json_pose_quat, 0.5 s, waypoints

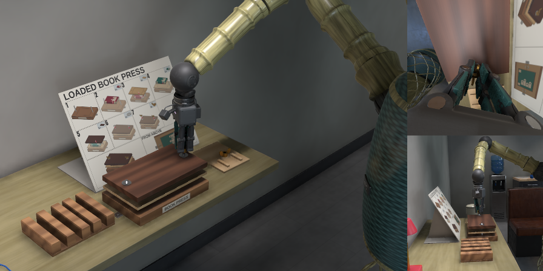R 673 -378 136, 0 0 -100, 33 -94 0, 14. Camera 629 1368 1139, -1 -87 -49, -100 0 3
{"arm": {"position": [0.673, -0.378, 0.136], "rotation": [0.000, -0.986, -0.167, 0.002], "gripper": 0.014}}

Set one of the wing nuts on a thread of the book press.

{"arm": {"position": [0.674, -0.378, 0.126], "gripper": 0.000}}
